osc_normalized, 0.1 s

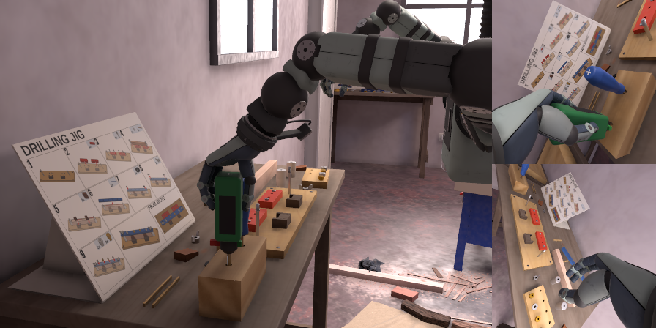R 407 -318 287, -1 0 -100, 87 50 -1, 22, tips 13 22 105, 20 57 106, 6 56 106, -8 34 55. L 496 424 176, 1 15 -99, -97 25 3, 36, tips 26 -14 104, 14 -65 106, 2 -61 106, -10 -55 102. Base. Camera 251 1181 432, 26 -94 -23, -96 -27 0

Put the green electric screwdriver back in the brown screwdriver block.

[-0.001, -0.002, 0.000, 0.000, 0.000, 0.000, 0.47, 0.000, 0.000, 0.000, 0.000, 0.000, 0.000, 0.000, 0.000, 0.000, 0.000, 0.000, 0.000, 0.000, 0.000, 0.000, 0.000, 0.000, 0.000, 0.08, 0.000, 0.013, 0.001, 0.000, -0.010, 0.000, 0.000, -0.009, 0.001, -0.001, -0.007, 0.001, 0.000, 0.000, 0.000]
